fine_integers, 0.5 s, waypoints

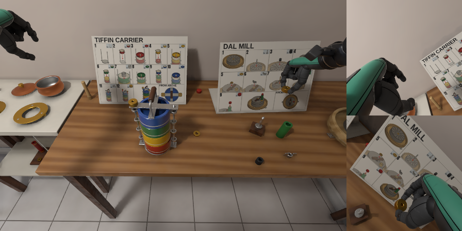R 585 -399 195, -1 0 -100, 98 18 -1, 12, tips 15 28 124, 15 64 125, 6 45 63, -10 43 56, -22 42 51. L 557 383 350, 53 0 -85, -85 0 -53, 25, tips 15 -19 124, 15 -75 126, 6 -43 74, -10 -40 66, -22 -39 60. Base. Head 0 42. Camera 112 0 541, 70 0 -72, 0 -100 0
58496,-39912,19549,-20084,-24094,109,1179,1497,2784,12413,1510,6411,12500,646,4515,6302,-1007,4332,5581,-2198,4222,5094,55701,38251,35024,-19114,19029,-5440,2488,1531,-1915,12411,1498,-7468,12555,629,-4337,7428,-1022,-4007,6565,-2161,-3916,5953,0,0,0,-5,7343

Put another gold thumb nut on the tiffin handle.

57942,-22144,27529,-19963,-24175,98,0,1535,3674,12213,1616,5649,12289,641,4472,6306,-1036,4274,5598,-2160,4226,5107,55711,38264,35038,-19112,19031,-5445,2523,1552,-1882,12407,1496,-7449,12551,627,-4342,7412,-1031,-4037,6560,-2108,-3914,5918,-18,-8,-2,-2,7340
